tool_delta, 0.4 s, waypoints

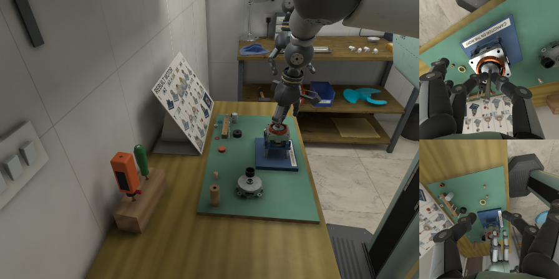R 272 381 973, -4 98 -17, 97 0 -26, 46, tips 0 -33 145, 23 103 129, 0 31 147, -23 103 129. L 214 460 742, -8 99 13, -60 6 -80, 1, tips 0 11 145, 23 -78 145, 0 -8 146, -23 -78 145. Base. Camera 1459, -2 58 82, 100 4 0

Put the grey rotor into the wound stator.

R500500500500500500499t500500500i500500500m500500500r500500500 L500501501500500500499t500481490i500500500m500527484r500499500 B500500500
